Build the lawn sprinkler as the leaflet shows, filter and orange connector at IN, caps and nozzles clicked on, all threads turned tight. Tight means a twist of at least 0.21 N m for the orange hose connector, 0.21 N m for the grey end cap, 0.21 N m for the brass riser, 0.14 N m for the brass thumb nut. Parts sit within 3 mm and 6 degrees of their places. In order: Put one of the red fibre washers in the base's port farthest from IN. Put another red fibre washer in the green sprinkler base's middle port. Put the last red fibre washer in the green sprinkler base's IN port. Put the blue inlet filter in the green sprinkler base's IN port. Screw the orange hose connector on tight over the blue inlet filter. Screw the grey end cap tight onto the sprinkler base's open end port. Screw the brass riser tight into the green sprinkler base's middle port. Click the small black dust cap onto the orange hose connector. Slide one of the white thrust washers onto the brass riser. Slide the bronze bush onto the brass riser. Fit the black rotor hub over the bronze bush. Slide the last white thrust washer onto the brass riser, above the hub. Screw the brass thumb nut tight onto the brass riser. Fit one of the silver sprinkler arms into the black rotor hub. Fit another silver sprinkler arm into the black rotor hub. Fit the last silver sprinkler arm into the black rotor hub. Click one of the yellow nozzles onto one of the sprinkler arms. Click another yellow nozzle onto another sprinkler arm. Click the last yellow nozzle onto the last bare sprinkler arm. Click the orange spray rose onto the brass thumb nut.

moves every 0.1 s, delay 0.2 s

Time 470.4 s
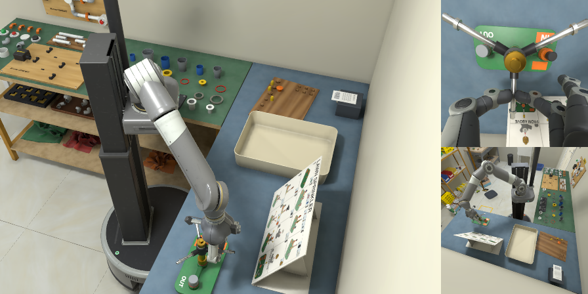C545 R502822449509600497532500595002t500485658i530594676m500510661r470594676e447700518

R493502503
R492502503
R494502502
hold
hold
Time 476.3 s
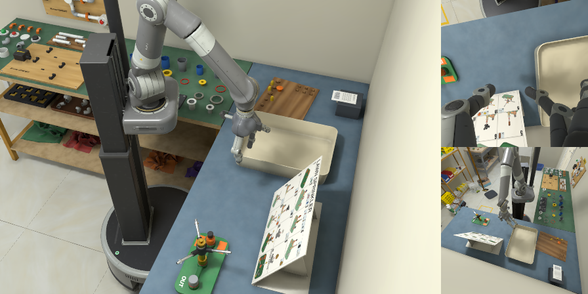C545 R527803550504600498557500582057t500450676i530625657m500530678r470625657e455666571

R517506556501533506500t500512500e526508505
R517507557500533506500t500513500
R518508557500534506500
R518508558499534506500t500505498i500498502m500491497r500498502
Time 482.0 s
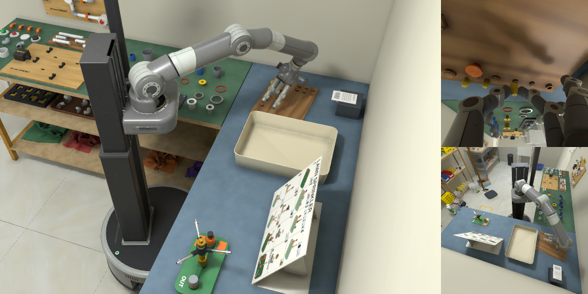C545 R568838682456589510471497404011t500481675i530599675m500516677r470604673e519736632

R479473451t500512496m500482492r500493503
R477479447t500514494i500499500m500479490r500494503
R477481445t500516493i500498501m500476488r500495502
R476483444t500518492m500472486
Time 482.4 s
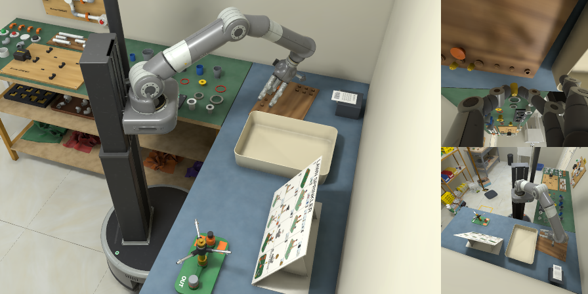C545 R561824666456589511470497405011t500481675i530597675m500516677r470600674e514712622

R476485444t500520491i500498501m500469484
R476487444e482472471
R476488444500499500500
R476489443503496496500m500470484
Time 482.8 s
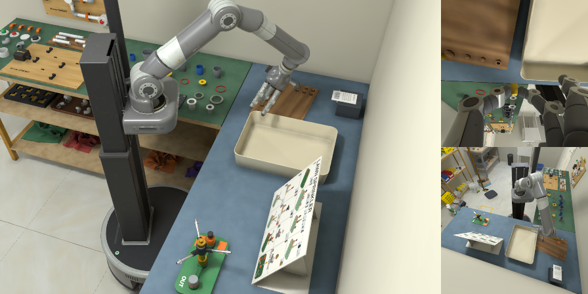C545 R550816642457589511470497405010t500482675i530595676m500515677r470595676e505695610

R475489443505492491500
R474490443507490487500
R474490443507489485500
R474491443507488484500
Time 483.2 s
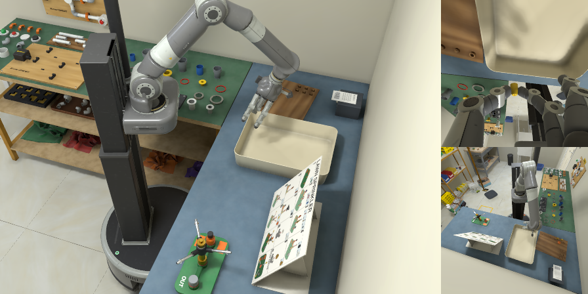C545 R539811617463592513476504403010t500482675i530595676m500515677r470595676e493681597

R474492444506487484500
R474493444505487483500
R475493444505487483500
R476494448504488484500
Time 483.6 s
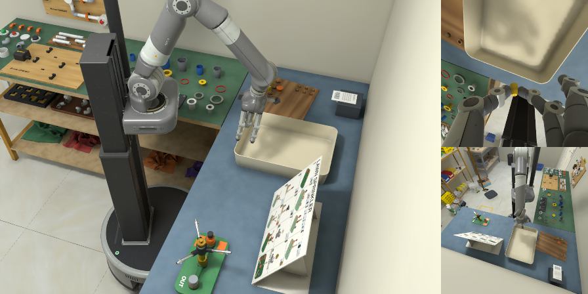C545 R528808592484597519497518402010t500482675i530595676m500515677r470595676e471669586

R478495451503489485500
R479496453502489486500
R479497454501489486500
R479497455501490486500
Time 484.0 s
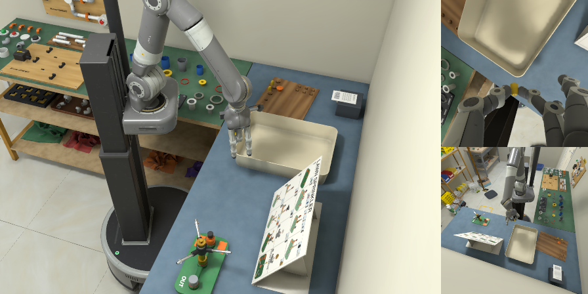C545 R518805569505597524520523405010t500482675i530595676m500515677r470595676e455664582

R480497455501490485500
R480498455500490485500
R479498453499490485500
R478498452499490484500
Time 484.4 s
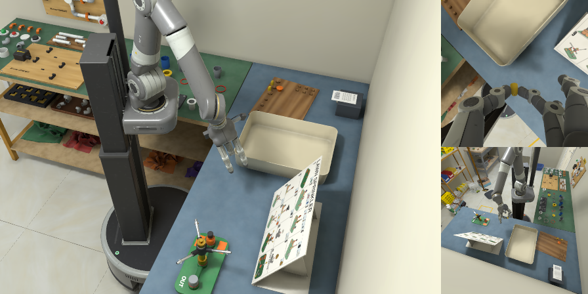C545 R509803549523593528539518410010t500482675i530595676m500515677r470595676e449664577

R477499450499489483500
R477499446498489482500e492514455
R476499443497489481500
R474500443497490480500
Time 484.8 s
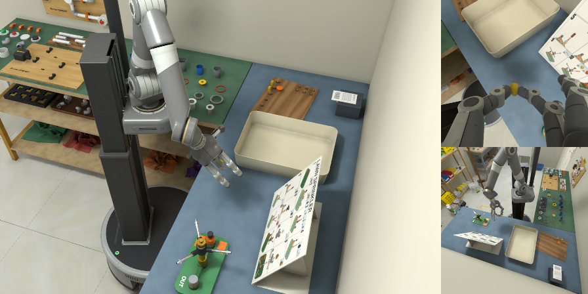C545 R499802528540586532556505417010t500482675i530595676m500515677r470595676e448667564

R475501444496491481500
R476502443496492483500
R476502443497494486500
R476502444498497491500
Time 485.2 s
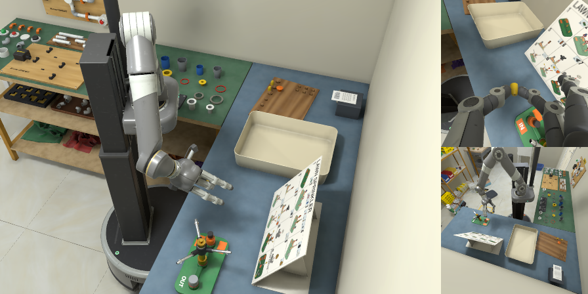C545 R488802503558573536566483427010t500482675i530595676m500515677r470595676e441676542

R477502444498499495500
R478503444
R478505444
R478506443500500500500
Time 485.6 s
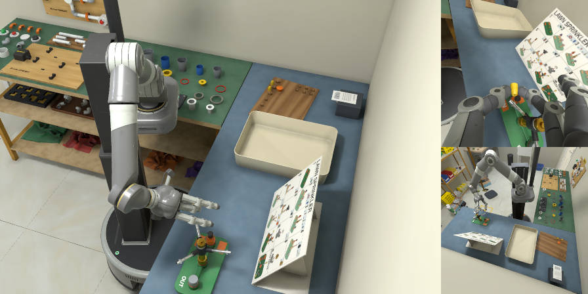C545 R477802478567565537567470432010t500482675i530595676m500515677r470595676e432690524

R480507446
R482508451
R485509456
R488511463
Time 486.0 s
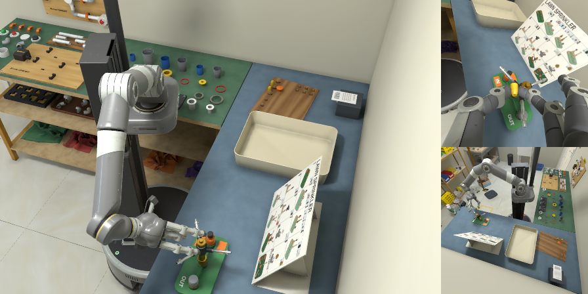C545 R467805453567564538568470433010t500482675i530595676m500515677r470595676e427708511

R492514469
R494515473
R496515477
R500516486
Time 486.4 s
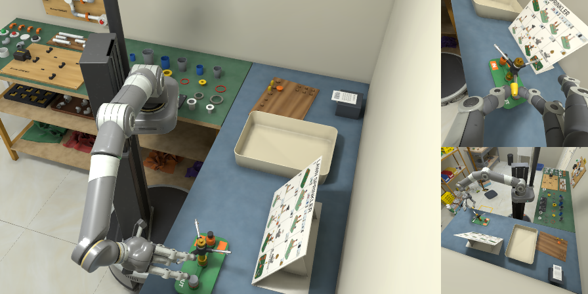C545 R461809436567564538567470433010t500482675i530595676m500515677r470595676e423729502

R503515495
R503508500t500516493i500499500m500473487r500499501
Rt500511496i500497501m500481492r500498501
Rt500507498m500487495
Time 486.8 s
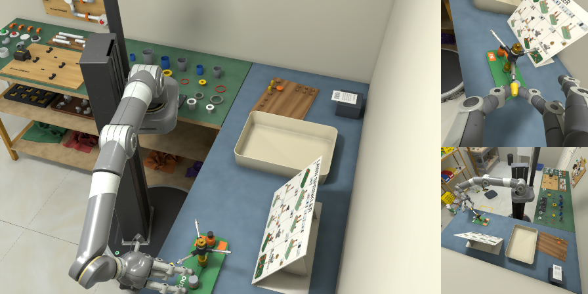C545 R460816430567564538567470432010t500482675i530595676m500515677r470595676e423745499

Ri500499500
R501500501t500508497i500501500r500501500
R503501503
R505502506
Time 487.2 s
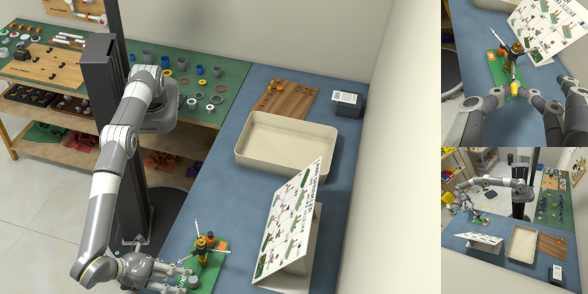C545 R460817430567564537567470432011t500481675i530592677m500516677r470593677e423745499

R506502507500501500500
R506501507
R506501506
R504501504
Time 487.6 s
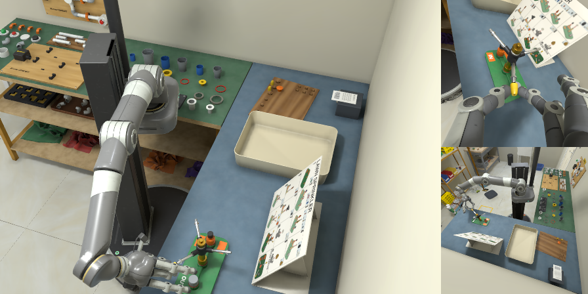C545 R462818432567564537567470432011t500481675i530594677m500516677r470594677e423740499

R502501502
hold
hold
R502501502
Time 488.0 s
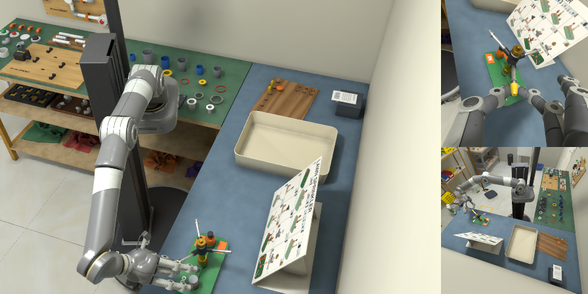C545 R464818434567565537567469432011t500481675i530594677m500516677r470594677e424737500

R503502503
R504502504t500510496i500501499m500485494
R505502504t500512495m500482492
R506502505t500514494m500478490
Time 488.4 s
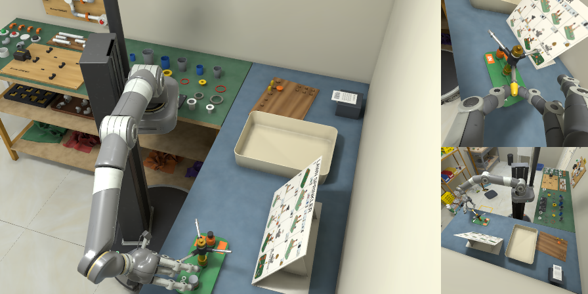C545 R464819434567564537566469432011t500481675i530594677m500516677r470594677e424736500

R506502505t500516493m500475488
Rt500518492m500472486
Rt500520491m500469483
hold
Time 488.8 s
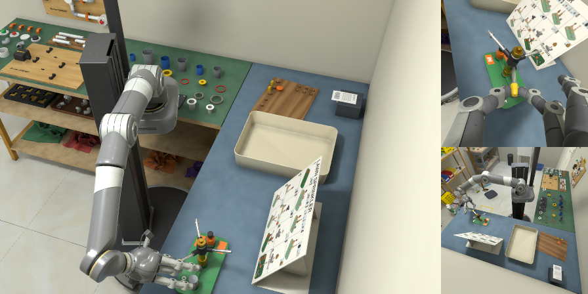C545 R465819435567565536566469432010t500482675i530595676m500516677r470594677e425734500

Rm500469484
hold
R501501501
R501500499499499500500t500515494m500476489
R505499496496496503500t500505498m500491497
R510498493491492508500t500499500m500501500
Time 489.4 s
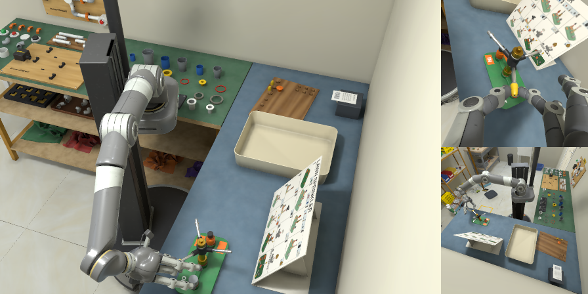C545 R465819435567565536566469432010t500482675i530595676m500515677r470594677e425734500

R519498490483486513500t500498500m500502500
R526497488475480515500t500497500m500502500
R530497490471478514500e542457518
R530497493470478511500e541452525
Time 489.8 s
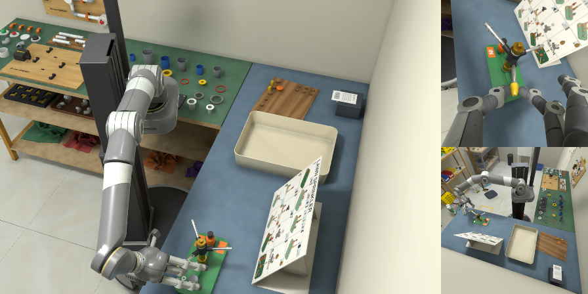C545 R469819432555576534578469445014t500480675i530595676m500518677r470594677e432731501

R531497495475475506500e532469519
R532497496482470502500
R527500498491473501500
R520500500497480501500i500504498m500501500r500504498
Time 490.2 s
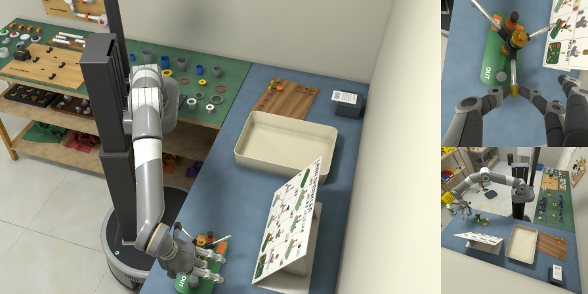C545 R482818428533593514594468489017t500478675i530595676m500518677r470594677e448715508

R511500501499489500500t500499500i500515492m500502500r500516491
Ri500517491r500517491
Rt500498501i500516491m500502501r500516490
R499500500500500500500i500514491r500514490
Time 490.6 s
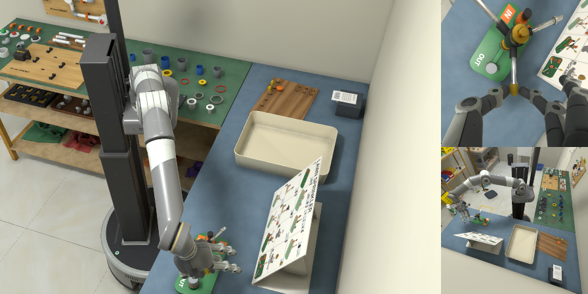C545 R491818428528595516593469522018t500478675i530599674m500519677r470599675e453719508

R500499500i500511491r500512491
R499494500i500509493m500501500r500510492
R497486500t500499500i500506495m500501500
R497475512r500502498
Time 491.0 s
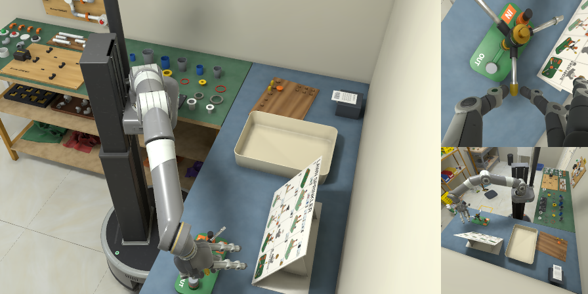C545 R491818428528595516593469522021t500476676i530618663m500521678r470618662e452719507

R499466529i500501499r500504496
R505467544
R509476554
R513486558i500503497r500503497
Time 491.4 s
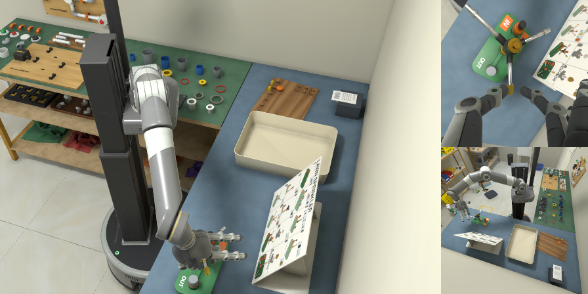C545 R490808433528595516593469522023t500476676i530624657m500522678r470621660e451708513

R515490561
R515492562
R515493562r500503497
R515495561501499500500
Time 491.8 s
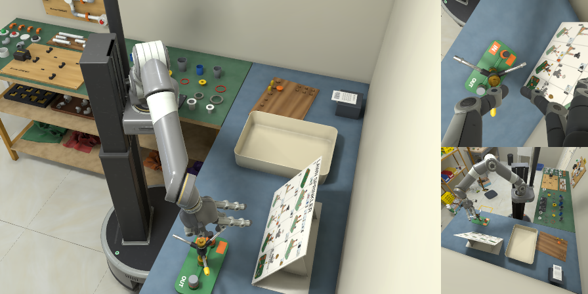C545 R496800458528595515593469522023t500476676i530622659m500522678r470620661e451687530

R516496561501497500500r500503497
R517497562500493500500r500503497
R517498561499489500500r500503497
R516499561498483499500r500506494
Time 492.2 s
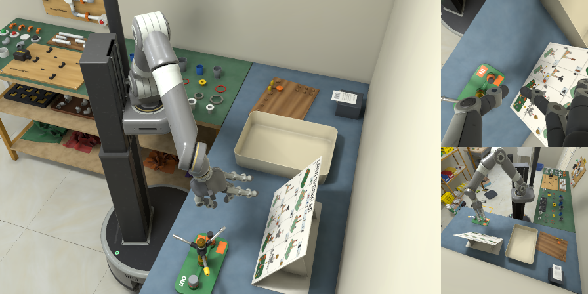C545 R503798485528595516592469524023t500476676i530622659m500522678r470619662e451675548

R517500560497476498500r500507494
R517501560497471497500
R517501560497469497500r500503497
R517501560498469497500r500503497
